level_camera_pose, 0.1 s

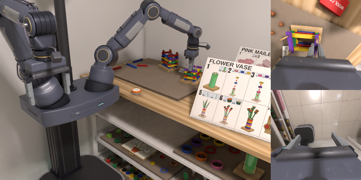R -268 337 745, 0 100 0, -71 0 -70, 110. L 340 495 1497, 0 100 0, -50 0 -86, 11. Base. Camera 1426, 0 39 92, 100 0 0
R433584436500600500429500430110 L585624624500600500450500414011 B500500500

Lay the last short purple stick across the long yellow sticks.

L585624624500600500450500414028
